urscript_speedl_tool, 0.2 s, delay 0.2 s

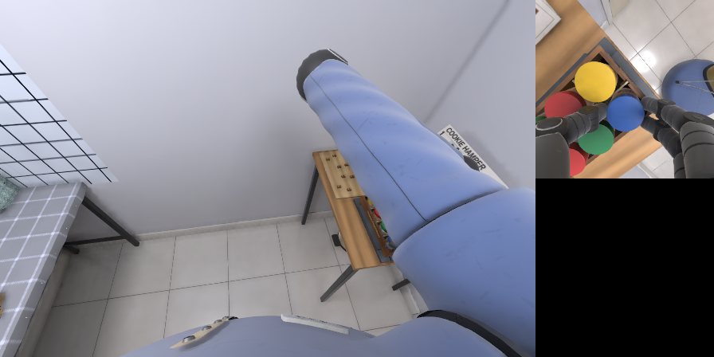R 481 805 337, 0 100 -2, -61 -1 -79, 46, tips 0 -35 176, 15 33 178, -15 33 178. Base. Camera 890, 0 79 61, 100 0 0

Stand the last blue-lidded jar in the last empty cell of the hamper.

speedl(in_tool([0.000, 0.000, 0.000, 0.00, 0.00, 0.00]), a=5)
rq_move(159)
set_thumb([0.000, -0.006, 0.000])
set_index([0.000, 0.009, 0.000])
set_middle([0.000, 0.009, 0.000])
set_base([0.000, 0.000, 0.00])
